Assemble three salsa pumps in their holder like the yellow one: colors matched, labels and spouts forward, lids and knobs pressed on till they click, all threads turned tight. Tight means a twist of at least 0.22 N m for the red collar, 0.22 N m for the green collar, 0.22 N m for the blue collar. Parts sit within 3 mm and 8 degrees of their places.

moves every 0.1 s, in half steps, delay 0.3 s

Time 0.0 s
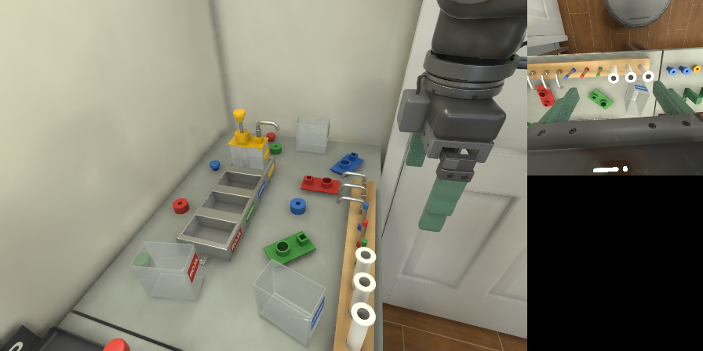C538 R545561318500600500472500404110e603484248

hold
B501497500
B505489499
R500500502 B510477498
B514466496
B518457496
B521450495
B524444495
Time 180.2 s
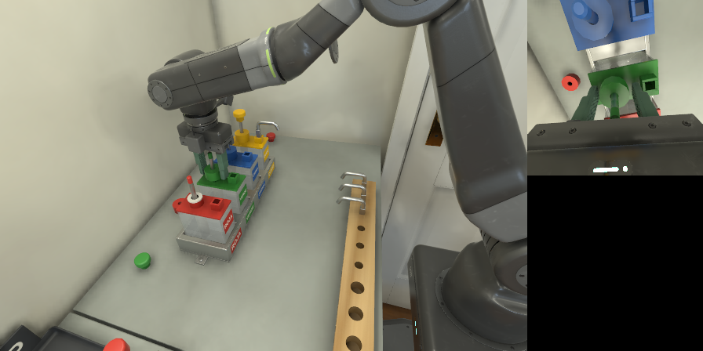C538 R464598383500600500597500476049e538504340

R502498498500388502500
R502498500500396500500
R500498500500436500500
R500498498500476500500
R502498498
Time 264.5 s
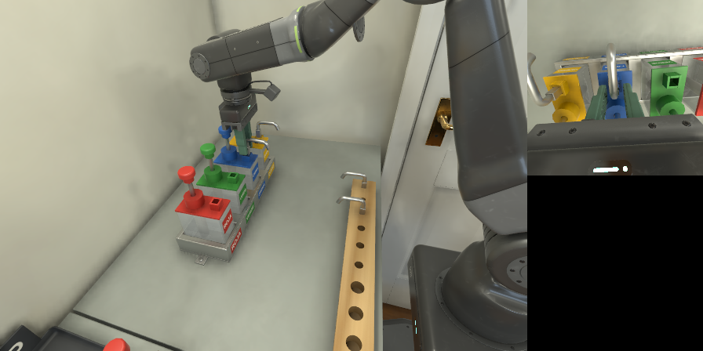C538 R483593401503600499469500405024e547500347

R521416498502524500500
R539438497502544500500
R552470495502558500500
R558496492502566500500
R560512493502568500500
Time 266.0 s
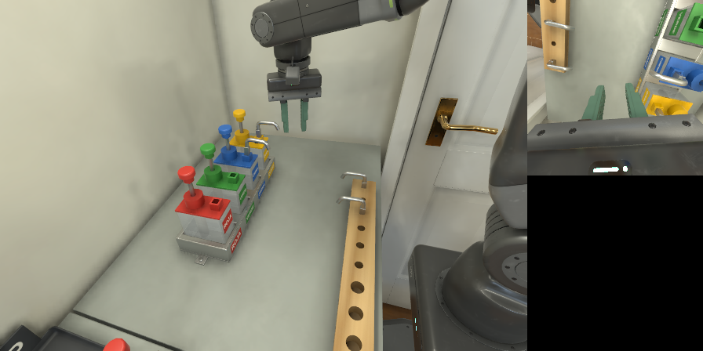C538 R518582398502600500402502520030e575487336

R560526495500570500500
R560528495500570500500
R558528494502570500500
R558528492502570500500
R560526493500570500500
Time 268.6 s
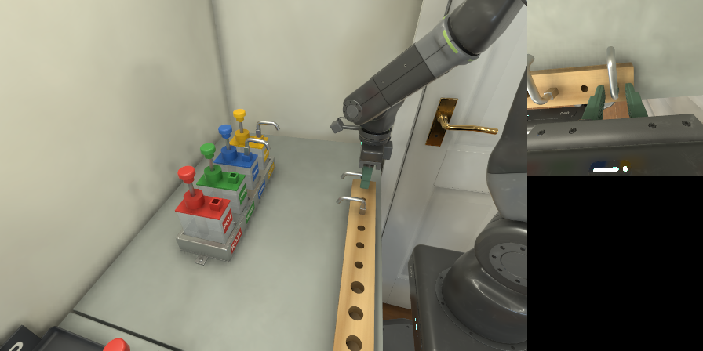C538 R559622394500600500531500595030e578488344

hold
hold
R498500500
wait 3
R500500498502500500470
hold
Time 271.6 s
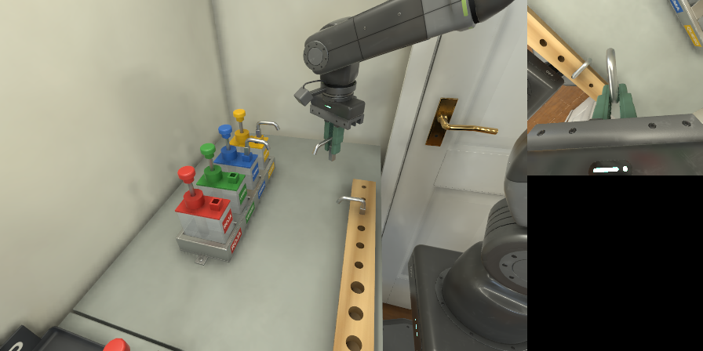C538 R531590389500600500433500574011e584485329

R437480487498430500500
R437482487498428500500
R437480487498428500500
R437480487498430502500
R437480487498430502500
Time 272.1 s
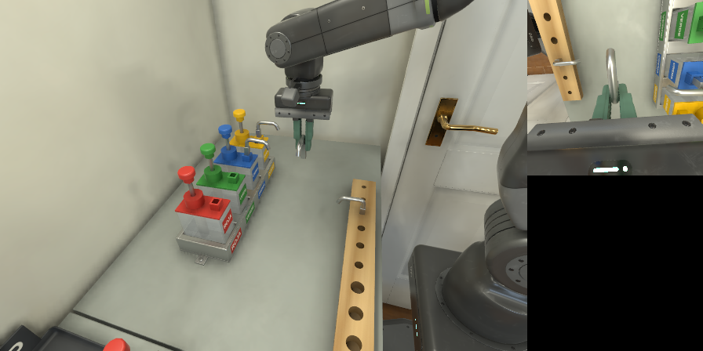C538 R512584386502600500400502510011e576486332

R437480487498428500500
R435480486498428500500
R437482487498430500500
R438482485498430500500
R437482487498428502500
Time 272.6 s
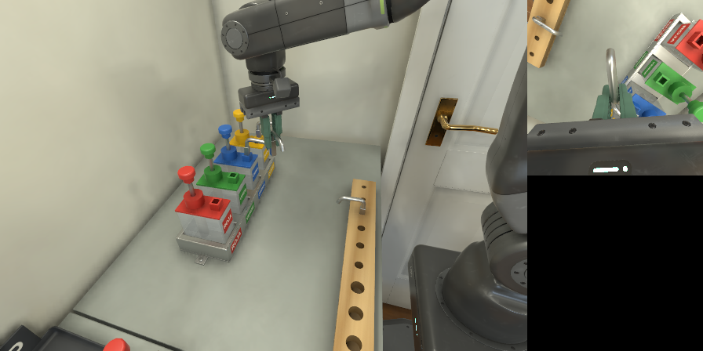C538 R495579383502600499416501446011e566489334

R439496487498430502500
R445520488498436500500
R459538491498452500500
R479544494500474502500
R496534497
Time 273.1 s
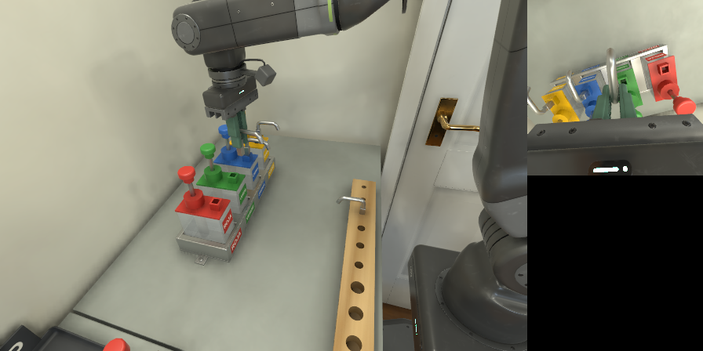C538 R480578380503600499458500409011e554494335

R502516498500498500500
hold
hold
hold
hold
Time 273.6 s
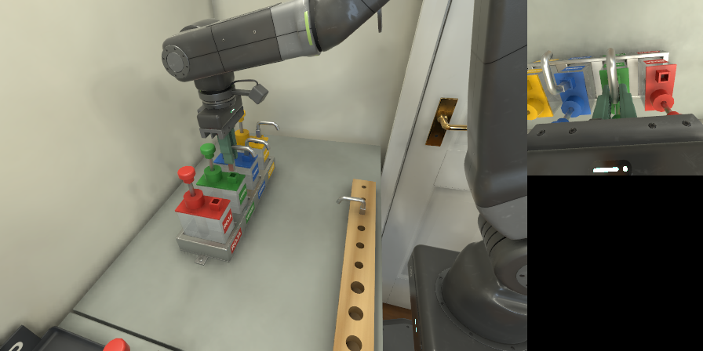C538 R477586379504600499470500405011e550496336

hold
R504498501
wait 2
R502498498
hold
R502500498
R500512498502500500500
R500522500
R500524500
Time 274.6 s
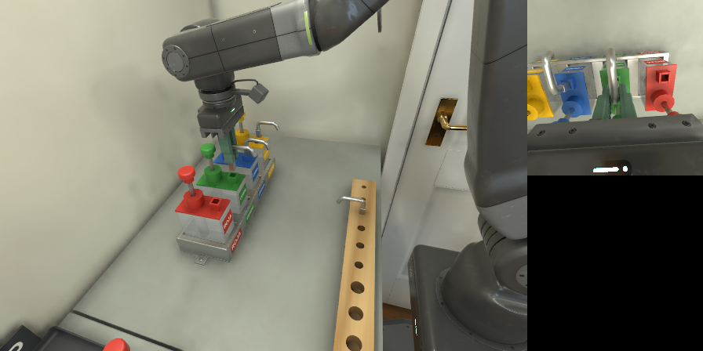C538 R477586379504600499470500405011e550496336

R500518500
R502510498
hold
hold
hold
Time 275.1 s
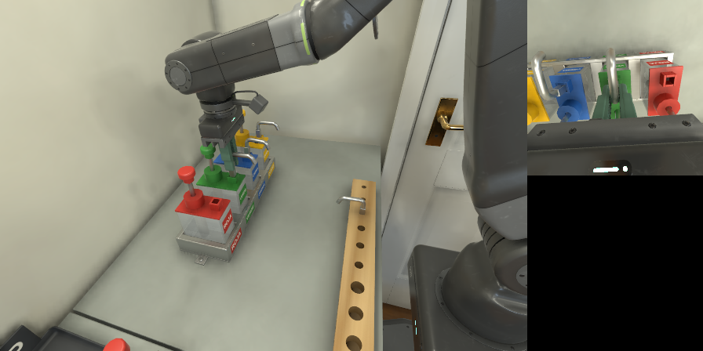C538 R476591379503600499470500405011e549497337

R500506500
R500512500
R498516500
R498514500500502502500
hold
hold
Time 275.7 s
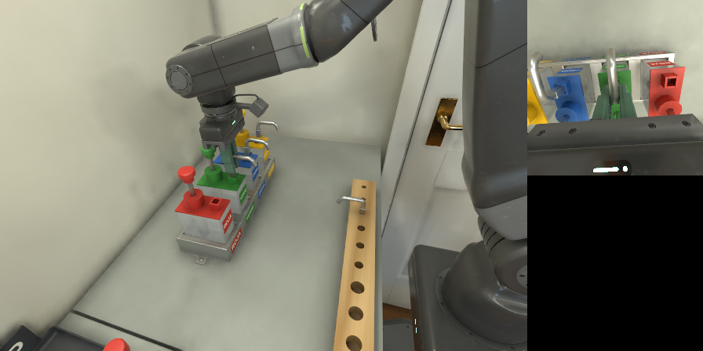C538 R476593379504600499470500405011e547497337

R500500498502500500513
hold
hold
hold
hold
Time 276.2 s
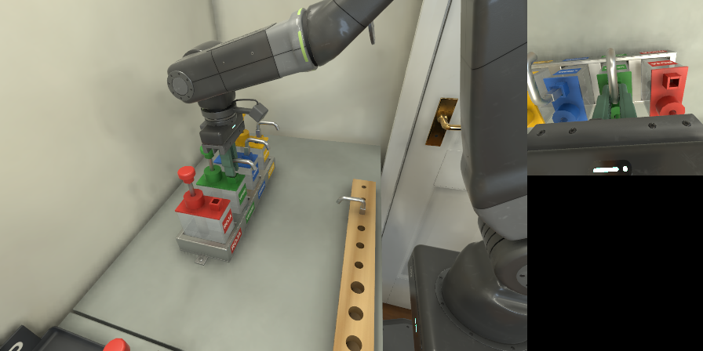C538 R476594379503600500469501405011e547498337

hold
hold
hold
hold
R502474500
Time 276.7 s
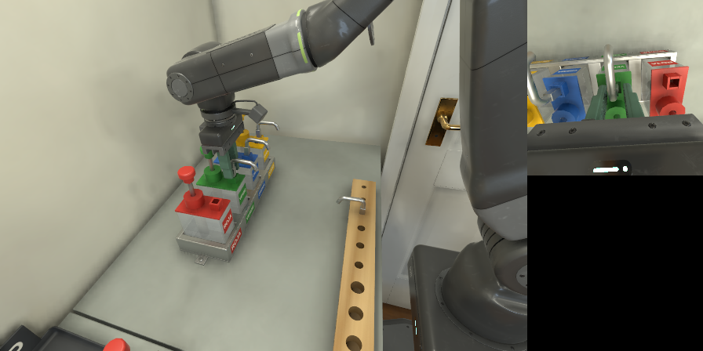C538 R476594379503600500469501405024e547498337

R502446500
R506416499500502500500
R511402498500510500506
R527418497500532500500
R548448494502554500500
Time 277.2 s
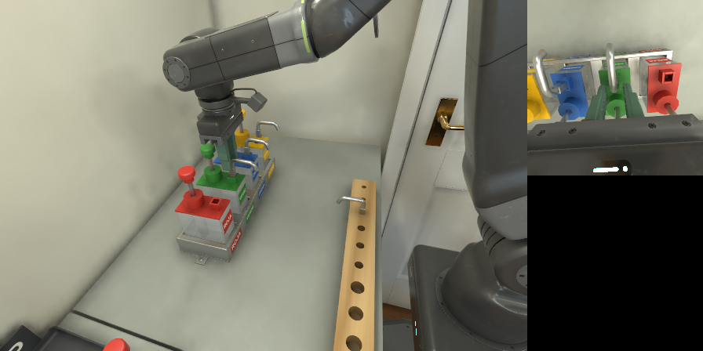C538 R476581379503600500467501405024e551496336

R560482493502566500500
R562502493502572500500
R562516493502574500500
R564518493502574500500
R565520491502574500500
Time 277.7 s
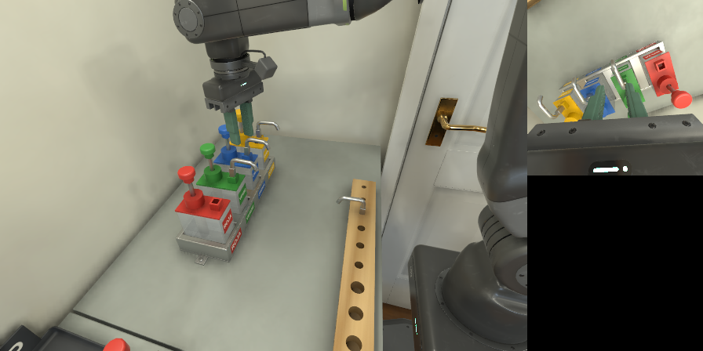C538 R488573378502600500428502431030e563490332

R564522493502574500500
R564524493502574500500
R564526493502576500500
R563526491500576500500
R563528491500574500500
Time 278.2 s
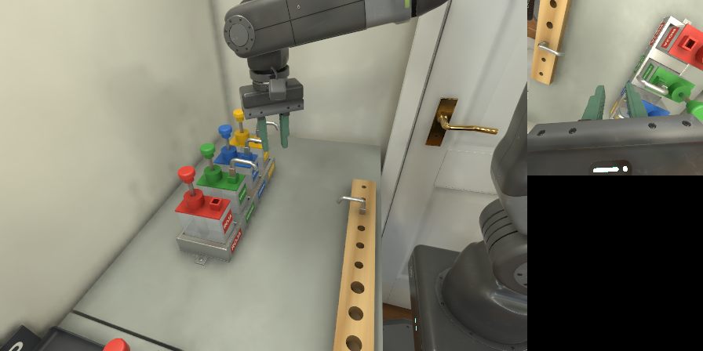C538 R504579376502600500400502493030e575486329

R562528493502574500500
R564528493502574500500
R564528493502574500500
R562530493502574500500
R562530493500574500500
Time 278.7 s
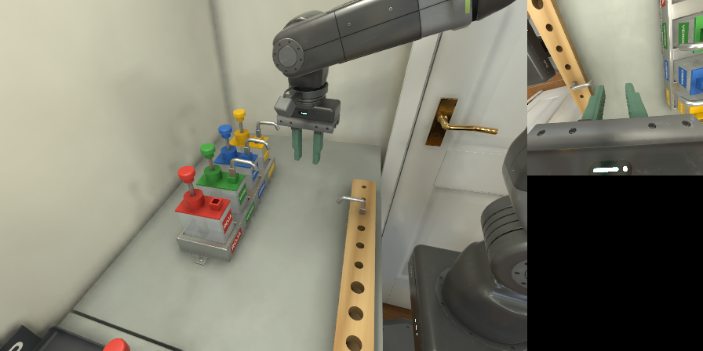C538 R521587374501600500419501559030e586485325

R562530493500574502500
R562528493502574500500
R563530491502574500500
R560534493500574500500
R558536494500570500500
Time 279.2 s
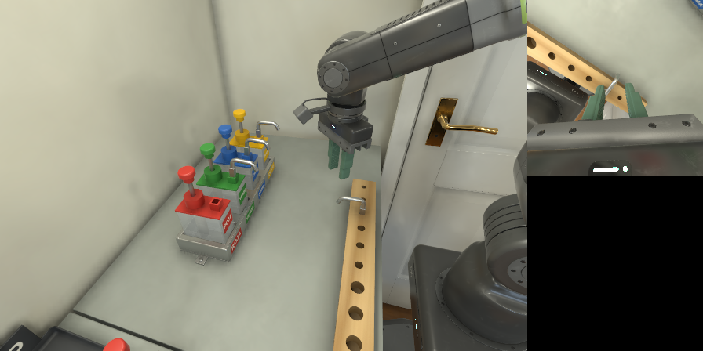C538 R538595372501600500475500597030e595484321

R543540496500554500500
R529538495500536500500
R513524496500518500500
R504508499
hold
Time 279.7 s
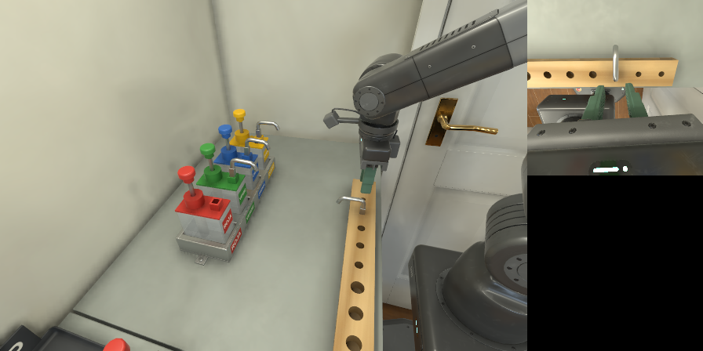C538 R551605371500600500529500596030e597484320

hold
hold
hold
R498500500
R496500501
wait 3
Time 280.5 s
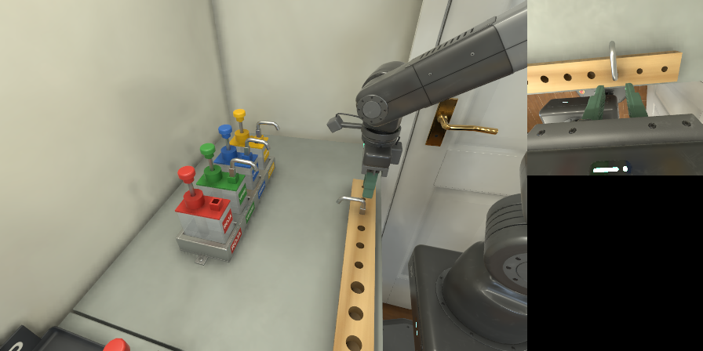C538 R551606371500600500531500595030e596484321

R500522498
R502546498
R500560500
R500560500
R500550500
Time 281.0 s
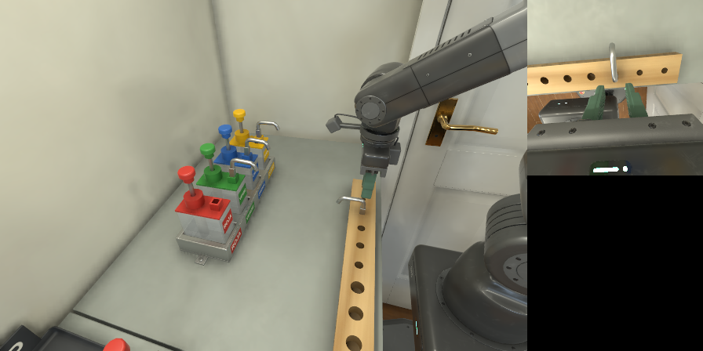C538 R551609370500600500531500595030e592484323

R500536500
R500518500
hold
hold
hold
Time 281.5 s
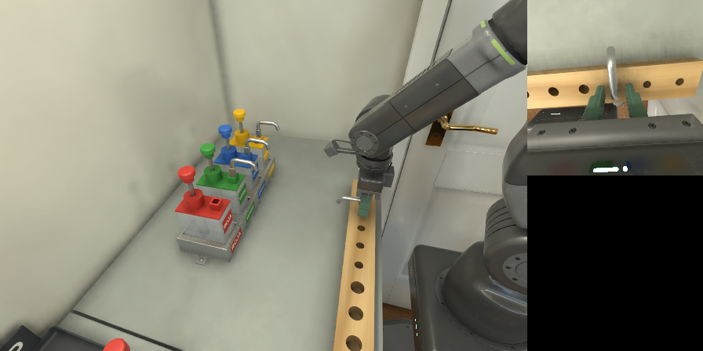C538 R551622371500600500531500595030e581486331

R500500500500500500470
hold
hold
hold
hold
hold
